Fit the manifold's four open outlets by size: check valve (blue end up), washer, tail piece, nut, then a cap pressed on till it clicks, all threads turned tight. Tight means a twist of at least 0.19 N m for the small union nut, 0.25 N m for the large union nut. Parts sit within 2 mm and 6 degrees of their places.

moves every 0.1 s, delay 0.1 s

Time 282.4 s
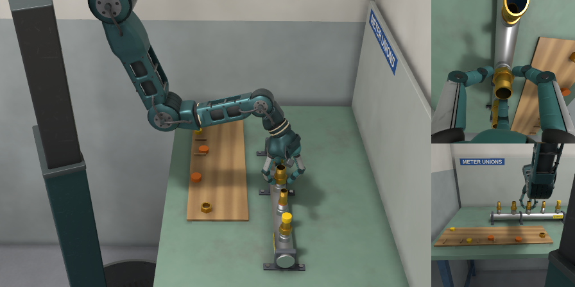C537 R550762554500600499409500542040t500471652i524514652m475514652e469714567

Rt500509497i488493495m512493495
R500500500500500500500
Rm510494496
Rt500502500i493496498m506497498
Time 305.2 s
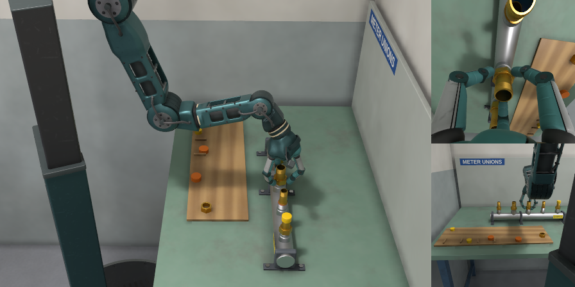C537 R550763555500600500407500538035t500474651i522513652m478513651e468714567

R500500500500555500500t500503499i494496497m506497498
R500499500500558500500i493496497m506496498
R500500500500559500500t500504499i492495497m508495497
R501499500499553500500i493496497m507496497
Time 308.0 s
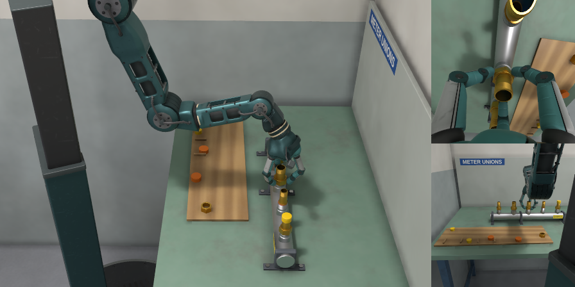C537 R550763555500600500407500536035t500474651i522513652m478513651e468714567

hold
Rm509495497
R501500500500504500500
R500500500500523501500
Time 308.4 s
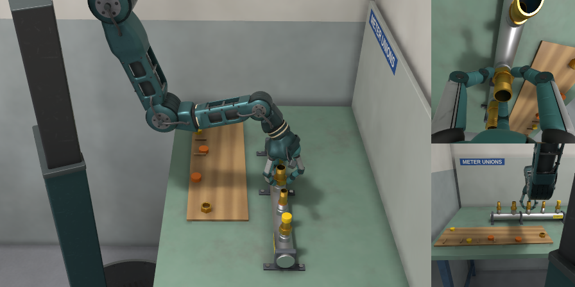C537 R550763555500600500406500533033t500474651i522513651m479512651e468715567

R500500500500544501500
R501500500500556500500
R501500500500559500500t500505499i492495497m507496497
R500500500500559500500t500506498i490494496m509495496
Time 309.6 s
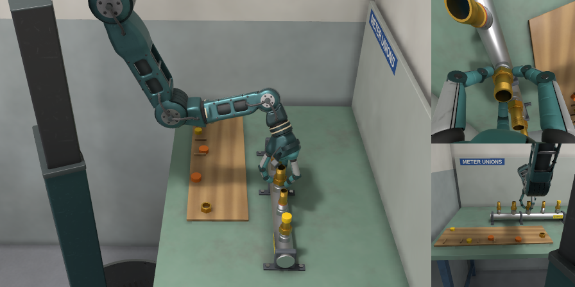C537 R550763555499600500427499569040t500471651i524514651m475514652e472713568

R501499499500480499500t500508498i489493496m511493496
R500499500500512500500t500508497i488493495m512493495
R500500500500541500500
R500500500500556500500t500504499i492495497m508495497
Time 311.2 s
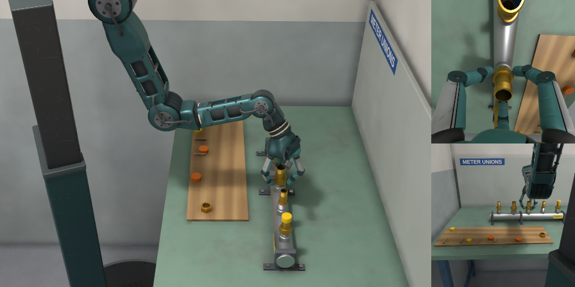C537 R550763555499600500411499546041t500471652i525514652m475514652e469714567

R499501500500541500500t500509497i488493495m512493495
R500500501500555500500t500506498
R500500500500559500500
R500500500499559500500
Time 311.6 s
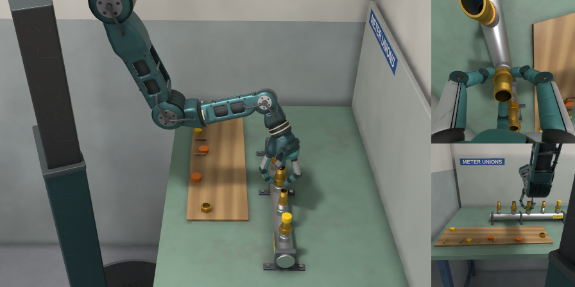C537 R550763555500600501434499575033t500474651i521512651m478513651e473713569

R501500500499553501500t500504499i492496497m508495497
R501500500499519501500t500501499i497498499m503498499
R501500500500481500500t500500499i500500499m500500499
R500500500500455500500t500499500i500500499m499500500
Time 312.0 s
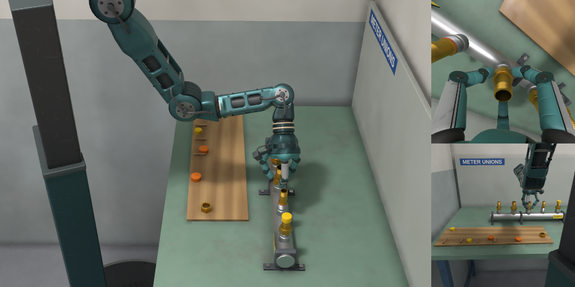C537 R550763555500600500493500600035t500473651i523513652m478513652e482708570

R499500499500445500500t500498500i501500500m498501500
R499499499500442500500t500498500i502501500m497502500
R500500500500445500500t500499501i500500501m500500501
R501500500500459499500t500497502i498499501m498501501
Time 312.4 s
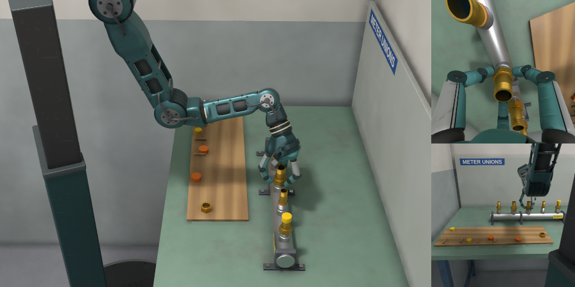C537 R550763555499600500427499568039t500471651i524514651m476514651e472713568

R500500499500476499500t500501500i497498499m503498499
R500500499500489500500t500505498i492496497m507496497
Rt500509497i489494495m511494495
Rt500506498m510494496
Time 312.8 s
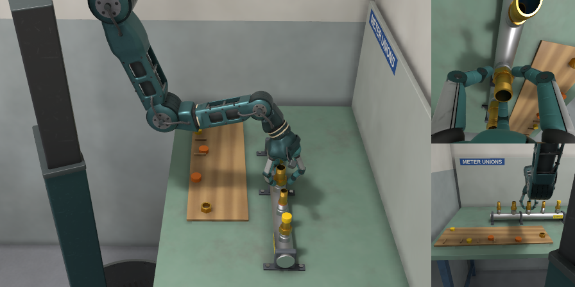C537 R550763554500600500406500534039t500471652i523513652m476514652e468714567

Rt500506498i490494496m511494496
R500500500500503500500t500508498i487493495m513493495
R500500500500514500500t500513495i480489490m520489490
R500500500500527500500t500514495i480488490m521488490
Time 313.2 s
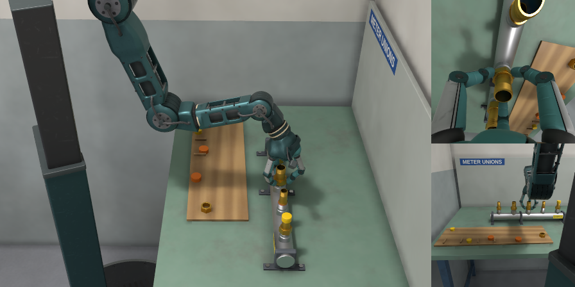C537 R550763554500600500406500534034t500474651i522513651m478513651e468714567

R500500500500534500500t500514494
R500500500500535500500i480488489
R500500500500499500500
hold
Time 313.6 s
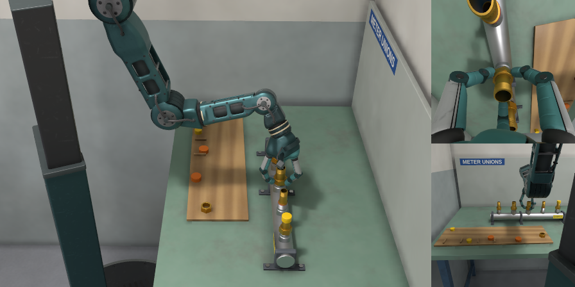C537 R550763554500600500423500564034t500474651i522512651m478513651e471713568

hold
hold
hold
Rt500513495i482490491m518490491
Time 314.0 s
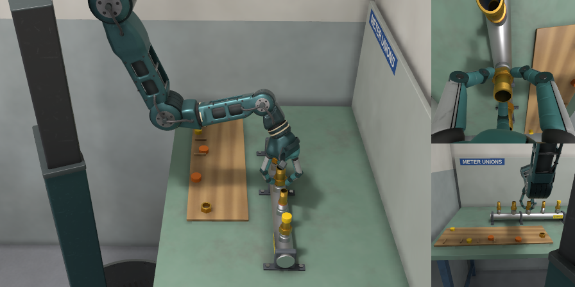C537 R550763555500600500419500558032t500475651i521512651m479512651e470714568

Rt500506498i492495497m508495497
Rt500499500i500500501m500500501
Rt500499500i501500500m499500500
Rt500499500i501501500m499501500
Rt500498500i501501499m499501499
Ri502501499m499501499
hold
Rt500500499
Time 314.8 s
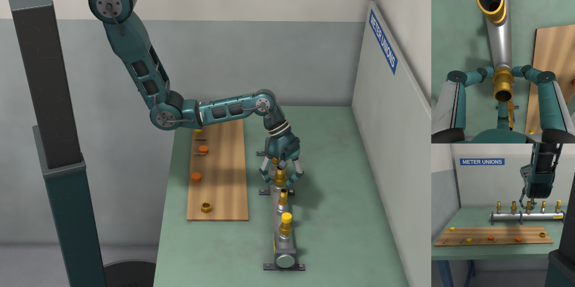C537 R550763554500600500419500559039t500471651i524514651m476514651e470714568

Rt500500499m498501501
Rt500498501i502501501m497502501
Rt500497502i503501502
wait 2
R500495500t500499500m499501500
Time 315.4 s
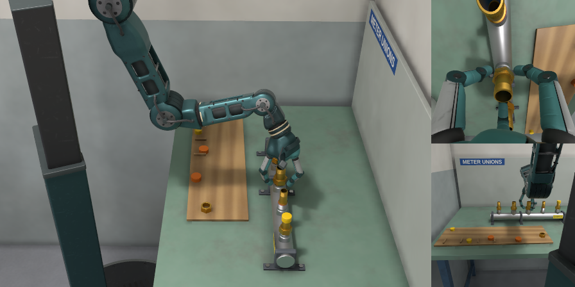C537 R550763554500600500419500559046t500468652i527516653m473515652e470714568

R500489500i501500500
R500479500
R500471500
R498461500500501500500
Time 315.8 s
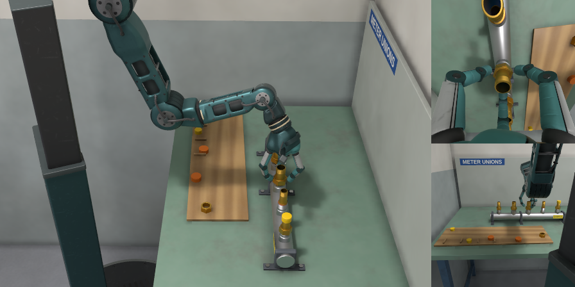C537 R550757554500600500419500559047t500468652i528516653m472516652e471714568

R494455499500502500500t500501500i499499499
R481465497500504500500i498499499
R465484495500507501500t500506498i492495497m507496498
R454505493500509501500t500503500i498499500m502499500
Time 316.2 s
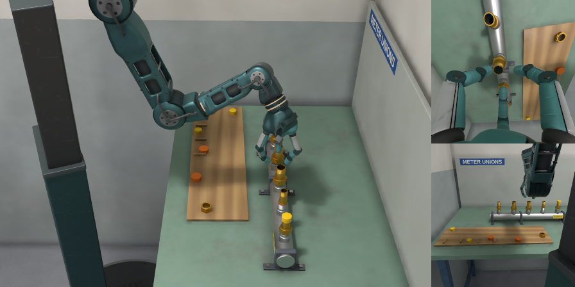C537 R545742554501600500422501562046t500469652i526515652m472516652e472713568

R452518493500509501500t500504499i496498499m504497499
R454526493500510501500t500498501i503502501m498501501
R457530494500510500500t500502500i497498500m503498500
R460532494500510500500t500498501i502501501m498501501
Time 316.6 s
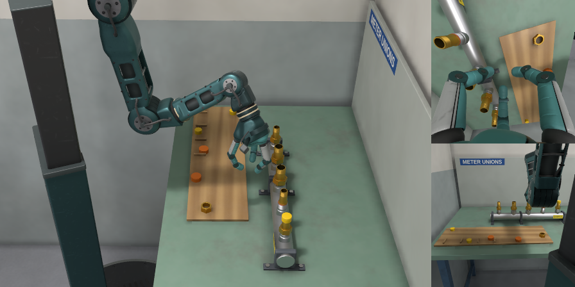C537 R525749551500600500431500572039t500472652i524514651m476514652e455718568

R460534494500510500500t500499501i502501501m499501501
R461534494500509500500
R462533495500508500500
R467530495500507501500
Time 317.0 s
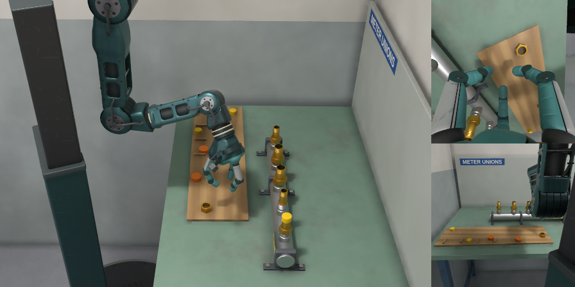C537 R509763548501600500441500581041t500471653i525514652m475515652e436718570

R472527496500505501500
R479521497
R485515498499501500500
R492510499
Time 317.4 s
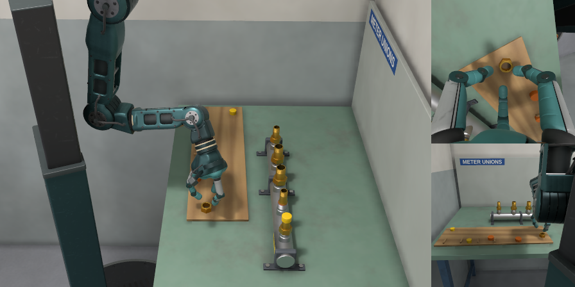C537 R498773547500600501446499584041t500471653i525515652m475515653e424717572

R496506499
R499503499
hold
hold
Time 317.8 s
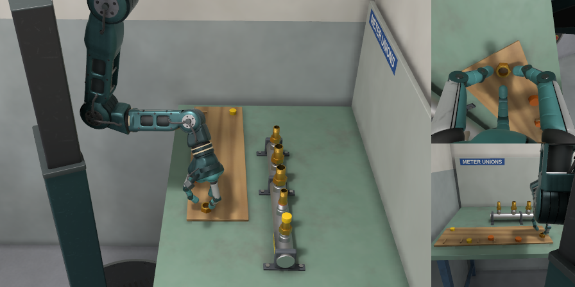C537 R496776546500600500447500585041t500471653i525515652m475515653e422716573

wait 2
R500504500500501500500
R500508500500503500500
R500512500500504500500
R500514500500504500500
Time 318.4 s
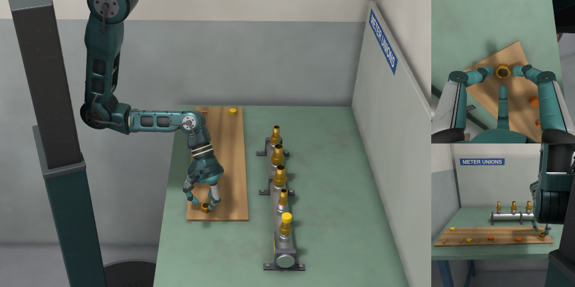C537 R496777546500600500448500586041t500471653i525515652m475515653e422716573

R500513500
R500509500
R500505500
hold
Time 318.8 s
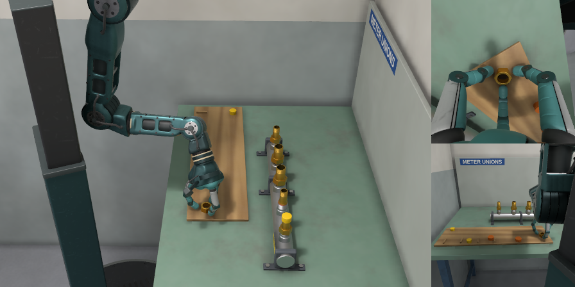C537 R496782546500600500451500587041t500471653i525515652m475515653e423717572

hold
Rt500504500i498499500m503499500
Rt500506500i496498500m504497500
Rt500506500
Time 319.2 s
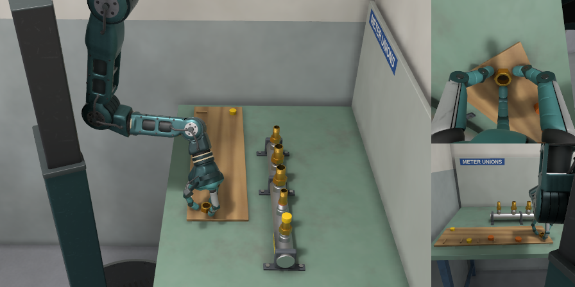C537 R496783546500600500451500587038t500473653i524514652m476514653e423717572

Rt500506500i496498500m505497500
Rt500506500i496498500m505497500
Rt500506500i496498500m505497500
Rt500502500i499500500m501499500
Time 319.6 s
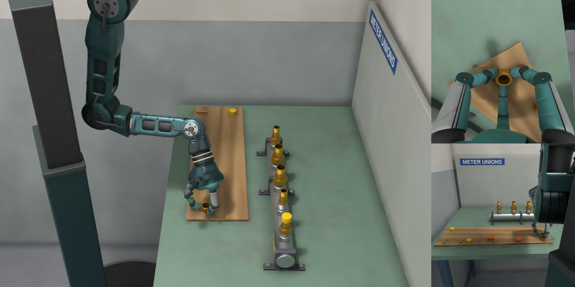C537 R496783546500600500451500587027t500480653i520512653m480511653e423717572

Rt500510495i488493494m513493493
Rt500519489i476486486m524486485
Rt500526484i469482478m532482477
Rt500525485i470483479m531482478
Rt500524486
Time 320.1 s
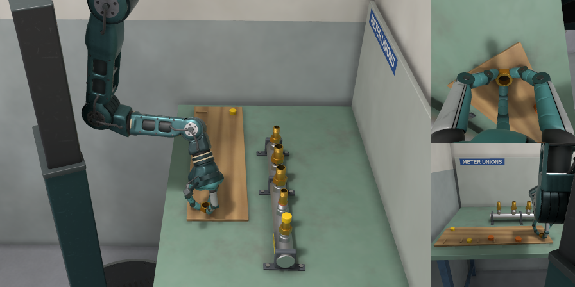C537 R496783546500600500451500587023t500482652i519511652m482510652e423717572

Rm530483479
Ri471483480
hold
R500499500
R502494500
R504489499
R514483495500498500500
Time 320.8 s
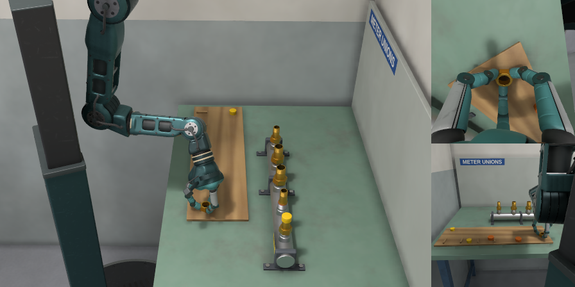C537 R496782546500600500451500587023t500482652i519511652m482510652e423717572

R525478492500495500500
R535472489500492500500
R540467487500490500500
R541464486500489500500
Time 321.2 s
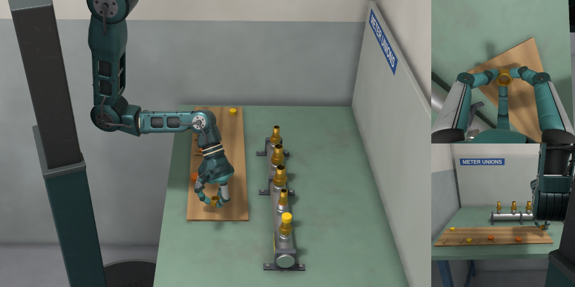C537 R503775544500600500447500585023t500482652i519511652m482510652e431718571

R541463487500488500500
R541463487500487500500
R542464487500487500500
R543466486500487500500
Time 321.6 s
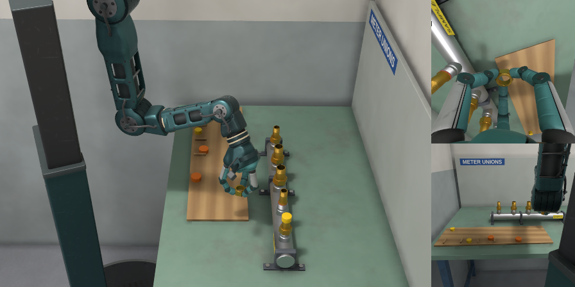C537 R523758538500600500432500573023t500482652i519511652m482510652e449718567

R543469486500488500500
R542477486500491500500
R538485488500493500500
R528497491500496499500
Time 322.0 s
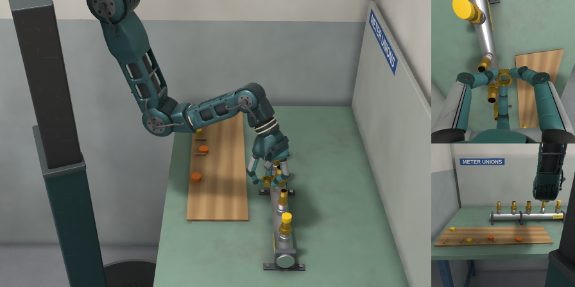C537 R541746532499600500421500561023t500482652i519511652m482510652e469714561

R519505494500498499500
R509509497
R503506499
R500503500
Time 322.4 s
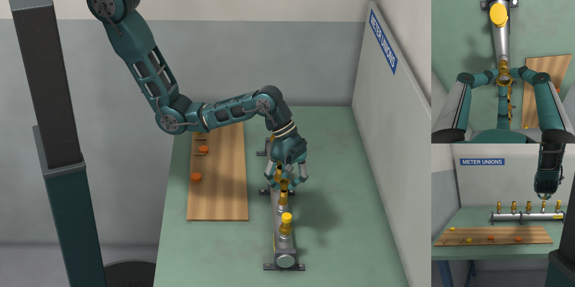C537 R550746529500600500418500558023t500482652i519511652m482510652e476711558

hold
hold
R500500500
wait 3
R500504500
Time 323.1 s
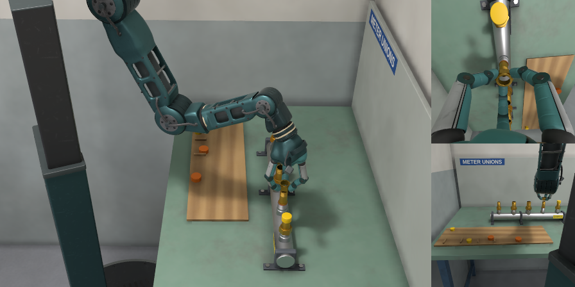C537 R550747529500600500418500558023t500482652i519511652m482510652e476711558

R501508500
R500510501i470484480m531483479
R500511501
R500510500i470484480m531483479
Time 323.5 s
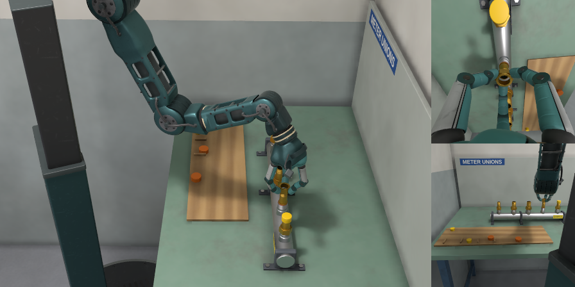C537 R550750529500600500418500558023t500482652i519511652m482510652e475711559

R500508500t500523487i470484480m531483479
R500506500i470484480m531483479
R500505500i470484480m531484479
Ri470484480m531484479
